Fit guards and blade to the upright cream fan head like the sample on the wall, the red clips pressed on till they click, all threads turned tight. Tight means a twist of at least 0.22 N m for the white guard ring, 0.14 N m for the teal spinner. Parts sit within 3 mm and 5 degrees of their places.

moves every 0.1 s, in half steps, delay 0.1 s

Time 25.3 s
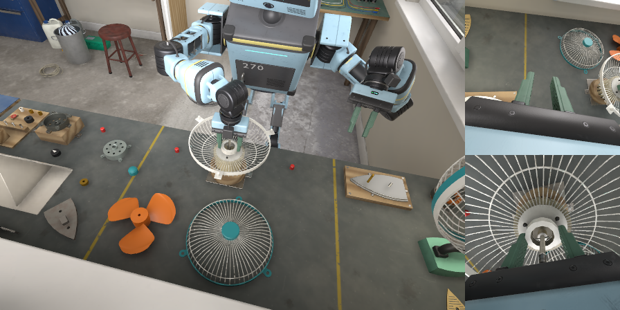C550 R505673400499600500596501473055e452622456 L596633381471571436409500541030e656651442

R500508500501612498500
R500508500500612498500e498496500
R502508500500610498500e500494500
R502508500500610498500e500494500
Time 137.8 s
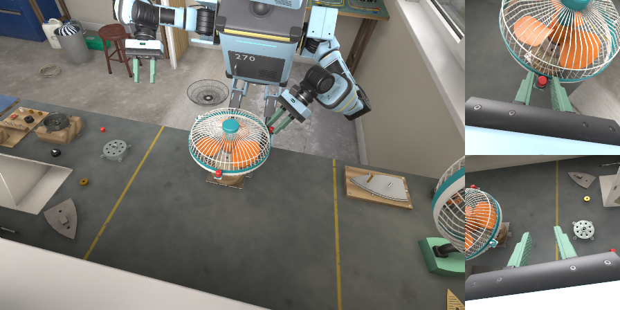C550 R433635435499572430400499500040e394615537 L541659410438571467454500589029e630665456

R457542510500526500500 L517446496500488500500
R446554513500532500500 L549438488500474500500
R438560517500536500500 L576442481500464500500
R438562517498538500500 L590452480500462500500
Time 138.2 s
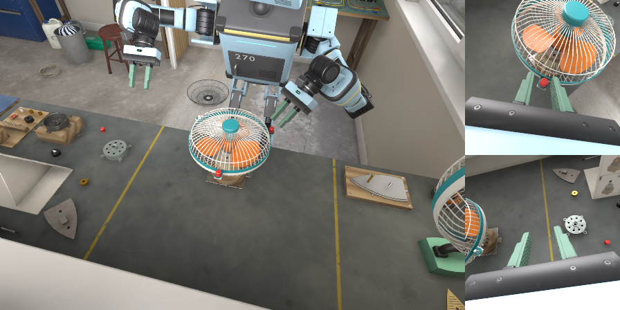C550 R425643437487572431401499517040e393619540 L545649408441571461445500584029e631660454

R438560517498538500500 L594462479500462500500
R438562517500538500500 L598466478500462500500
R436560518500538500500 L600470478500462500500
R439560519500538502500e500508502 L598470480500462500500
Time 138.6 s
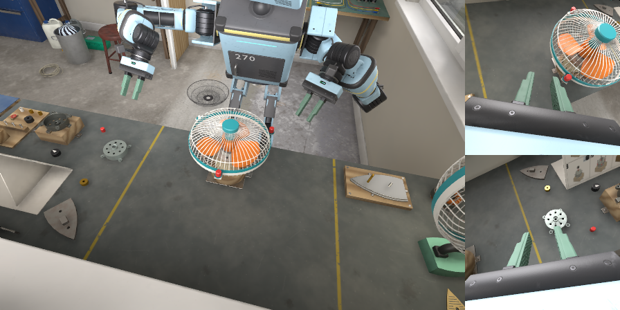C550 R412656441469571437410499544040e392623544 L566640404454571446424500565029e641654457

R439562519500538502500 L588472482500466500500
R441558519500538500500 L570480485500472498500
R439562521500538500500 L545488489500482498500
R439562519500538502500 L519494495
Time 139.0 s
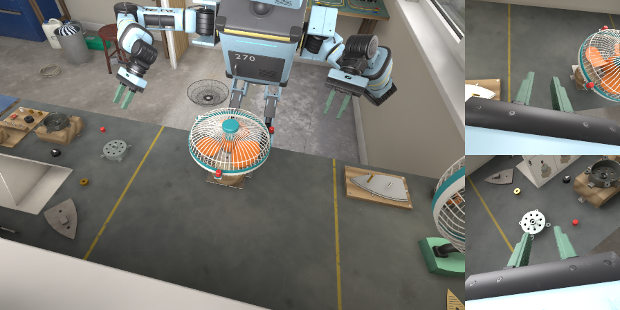C550 R399668445452571448426499567040e392626544 L584634400469571437410500544029e649649462

R441562521500538502500
R443560520500538500500
R447554519500536500500
R455546517500530500500
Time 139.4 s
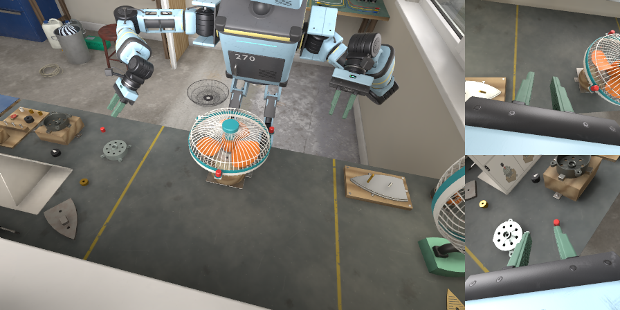C550 R386682450439570464448498585040e392629541 L587633400471571436409501541029e650649462

R470532512500520500500
R487514505
R498502500
hold
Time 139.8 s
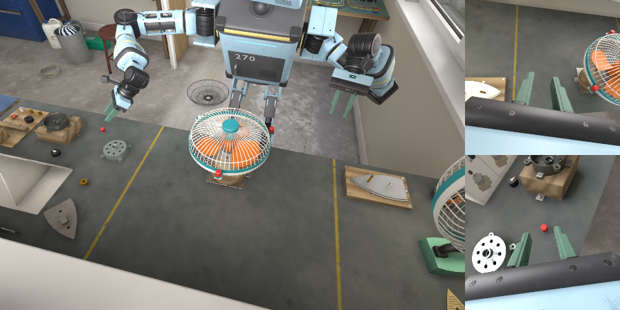C550 R379689452434570474461498592040e393631538 L587633400471571436409501541029e650649462

hold
R488518495e501496494
R477540491
R470554487
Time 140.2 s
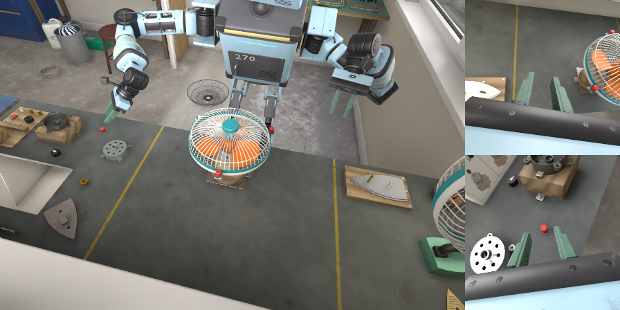C550 R377691452434570473461498592040e393631538 L587634400471571436409501542029e650649462

R468558487
R473550490
R482534492
R491516496
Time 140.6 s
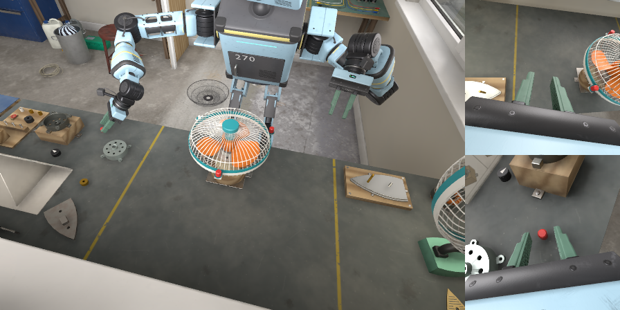C550 R371702449434570473461498592040e394634534 L587633400471571436409501542029e650649462

R498506499
hold
hold
R500500500500500500460
hold
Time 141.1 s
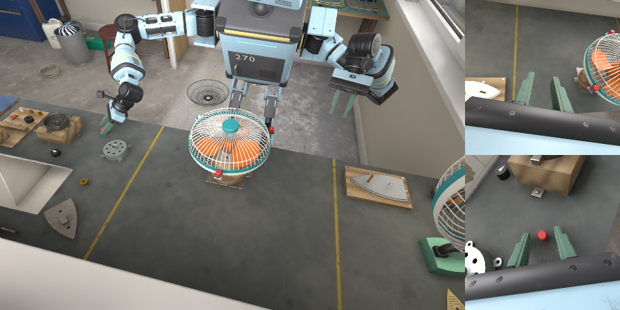C550 R371703449434570473461498592040e394634533 L587633400471571436409501542029e650649462

hold
hold
R502496500
R504474499500498500500
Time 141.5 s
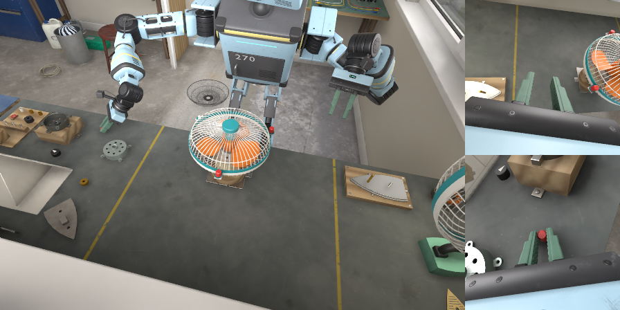C550 R371703449434570473461498592016e394634533 L587633400471571436409501542029e650649462

R510452498500492500500
R531442492500480500500
R556440486500468500500
R572446484500462500500e496480524
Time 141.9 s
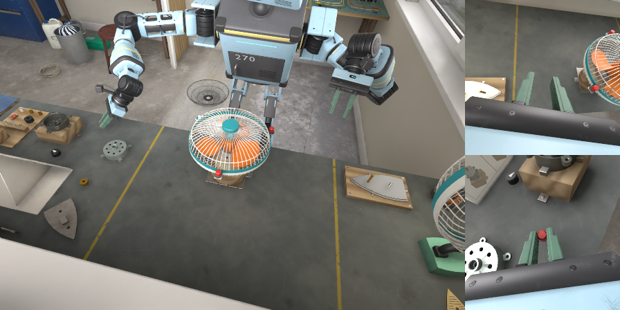C550 R374695448436570469454498589016e393632537 L587633400471571436409501542029e650649462

R580450482500462500500
R584454481500462500500
R584458481500460500500
R586456483500460500500
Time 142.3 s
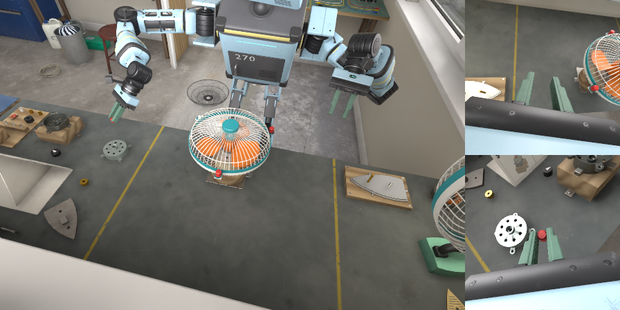C550 R390684444447570452432498573016e392629541 L587633400471571436409501542029e650649462

R587458485500460500500
R586458483500460500500
R586460483500460500500e501486494
R587462485500462498500e503480489 Le502498501
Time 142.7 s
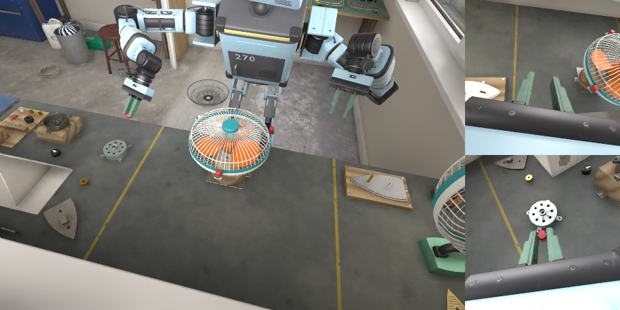C550 R409675441463570439413498550016e392628542 L587633400471571436409501542029e650649462

R589460484500462498500
R589460484500460500500
R589460484500460500500
R589462486500460500500
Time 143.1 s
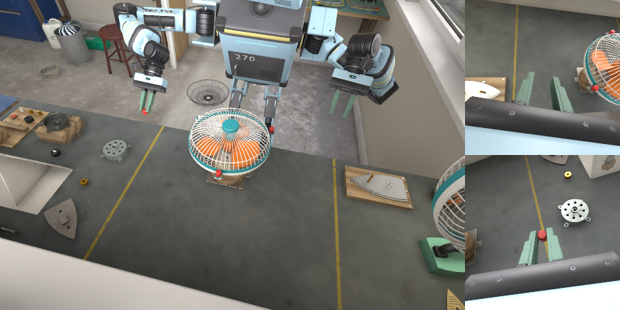C550 R428667437483570431403498523016e393624539 L587633400471571436409501542029e650648462

R592462488500460500500e509476471
R592464488500460500500e511472469
R591464486500462500500
R589466486500462498500
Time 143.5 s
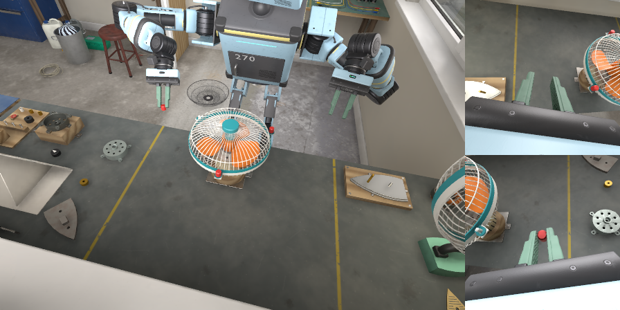C550 R447659435503570429400498494016e395619532 L587633400471571436409501542029e650648462

R590468488500460498500
R592474490500460500500
R588484491500464500500e523480453
R560508493500474500500
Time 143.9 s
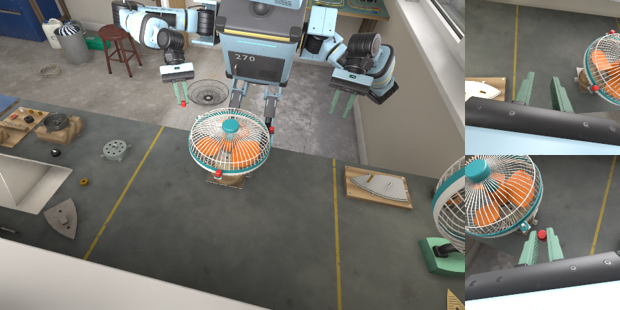C550 R467652432524570433406499465016e399616523 L587633400471571436409501541029e650648462

R530528497500484500500
R510528500
hold
hold
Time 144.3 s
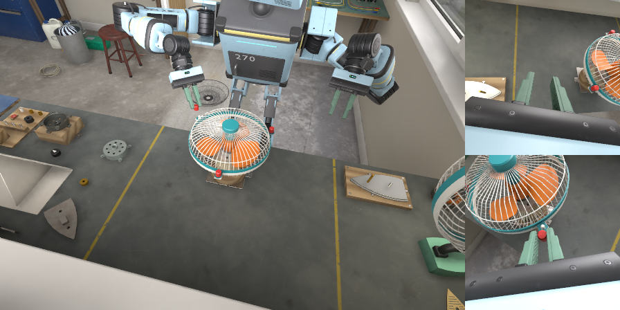C550 R475655431532571437412499453016e401616518 L587633400471571436409501542029e650648462

hold
R508500484
R515504468
R515512470
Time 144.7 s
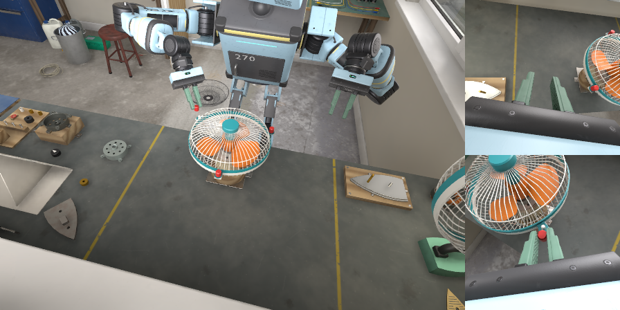C550 R476655430532570437412499453016e401616517 L587633400471571436409501542029e650648462

R510518481
R504520493
R501522498
R501526498
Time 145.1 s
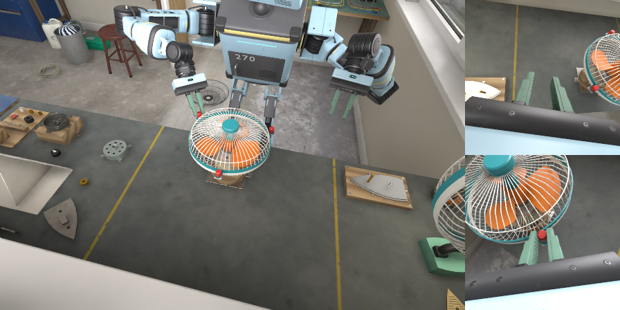C550 R478658425532570437412498453016e403617512 L587633400471571436409501542029e650648462

R503530495
R505524495e506502490
R504530493
hold
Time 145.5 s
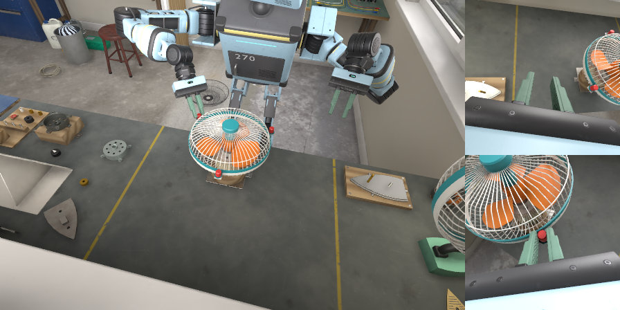C550 R478660425532569436411498454016e403618512 L586633400471571436409501542029e650648462

R504530493
hold
hold
R503518497
R502510500
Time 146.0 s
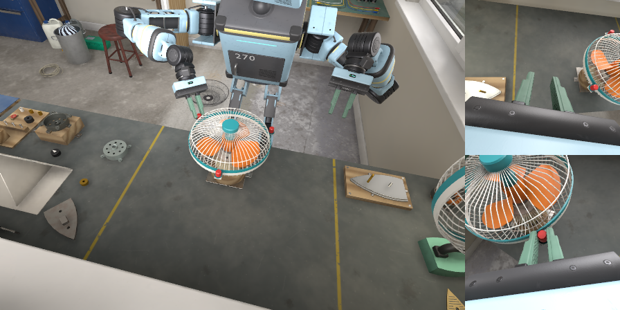C550 R478661425533569435411498453016e403618512 L587633400471571435409501542029e650648462

R502504500
R500498502
hold
hold
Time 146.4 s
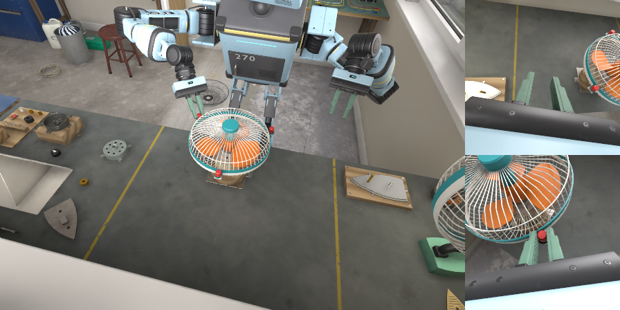C550 R478661425532570437412499453016e403617512 L587633400471571436409501541029e650648462

hold
R500496502500500500524
hold
hold
R500502500
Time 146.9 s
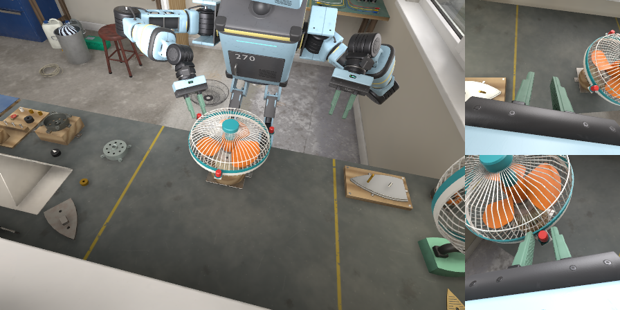C550 R478660425532570437412499453037e403617512 L587633400471571436409501542029e650648462

R500490498
R500470500
R496444509
R486424526502500500500e493468529
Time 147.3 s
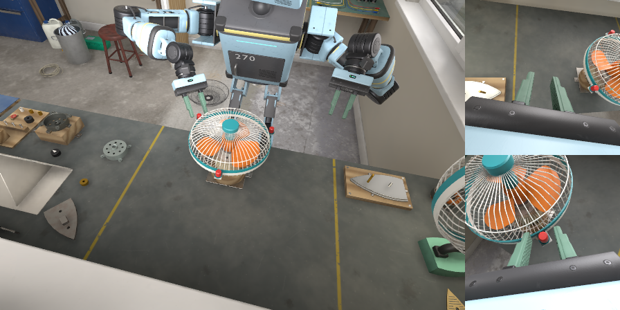C550 R478657425532570437412499453040e403616512 L587633400471571436409501542029e650648462

R476420545e486468545
R470426561e479478559
R470442561502500501500
R475460547
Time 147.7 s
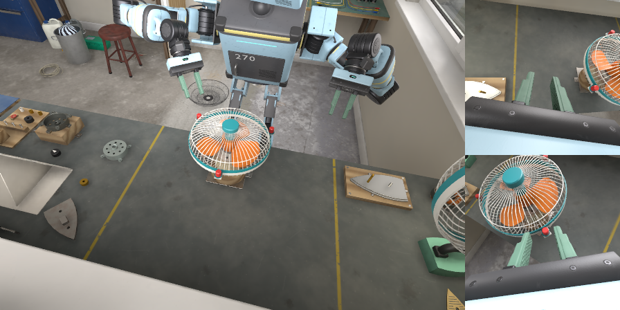C550 R474641434532571437411499454040e400610521 L587633400471571436409501542029e650648462

R484476527
R494490510
hold
R500500500
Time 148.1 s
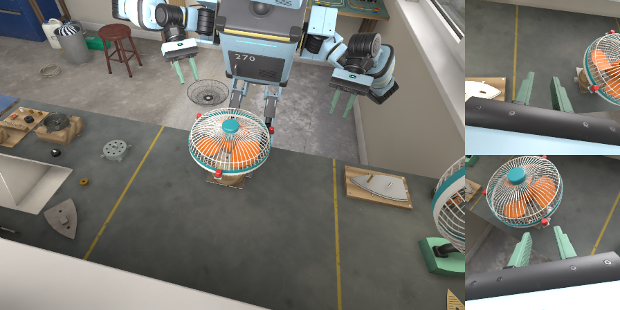C550 R470635440532572438411499454040e398610528 L587633400471571436409501542029e650648462

hold
hold
hold
hold
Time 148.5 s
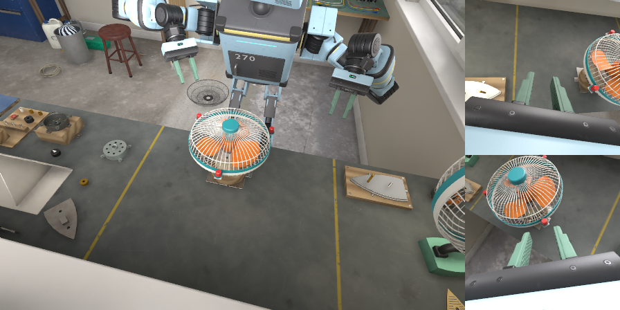C550 R470635441532572438411499454040e398610528 L587633400471571436409501542029e650648462

hold
hold
hold
hold
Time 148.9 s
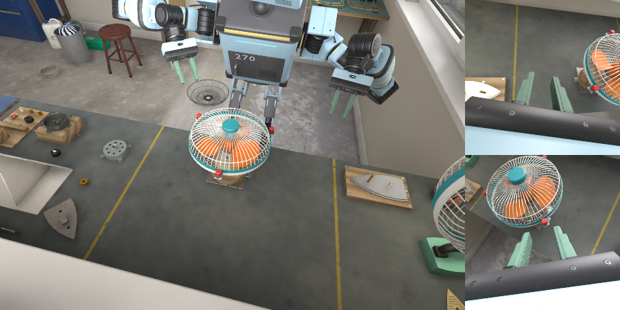C550 R470635440532572438411499454040e398610528 L587633400471571436409501542029e650648462

done
